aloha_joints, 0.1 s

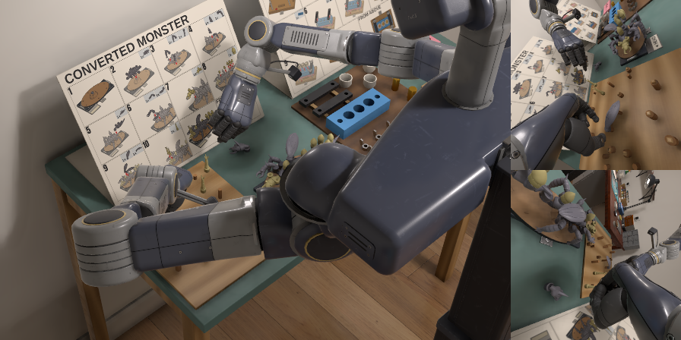R joints 11 65 -72 31 109 -78 -145, 595 -23 70, 36 40 -84, -79 61 -4, 0, tips 25 48 82, 17 51 125, 6 44 77, -10 40 73, -23 39 66. L joints 52 83 -122 91 80 -19 -17, 507 174 59, 17 9 -98, -53 85 -1, 12, tips 15 -28 124, 15 -67 125, 7 -43 74, -10 -40 66, -21 -39 60. Torso joints 648. Base. Camera -402 787 1345, 50 -46 -73, -66 -75 1
[0.900, 1.441, -2.131, 1.594, 1.392, -0.334, -0.290, 0.13, 0.015, -0.028, 0.124, 0.015, -0.067, 0.125, 0.007, -0.043, 0.074, -0.010, -0.040, 0.066, -0.021, -0.039, 0.060, 0.187, 1.139, -1.263, 0.532, 1.907, -1.368, -2.535, 0.00, 0.025, 0.048, 0.082, 0.017, 0.051, 0.125, 0.006, 0.044, 0.077, -0.010, 0.040, 0.073, -0.023, 0.039, 0.066, 0.648, 0.000, 0.000, 0.000]

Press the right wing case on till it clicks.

[0.900, 1.441, -2.131, 1.594, 1.392, -0.334, -0.290, 0.13, 0.015, -0.027, 0.124, 0.015, -0.066, 0.125, 0.007, -0.043, 0.074, -0.010, -0.040, 0.066, -0.021, -0.039, 0.060, 0.187, 1.139, -1.263, 0.533, 1.907, -1.368, -2.535, 0.00, 0.021, 0.044, 0.080, 0.017, 0.047, 0.124, 0.006, 0.043, 0.075, -0.010, 0.040, 0.067, -0.022, 0.039, 0.061, 0.648, 0.000, 0.000, 0.000]
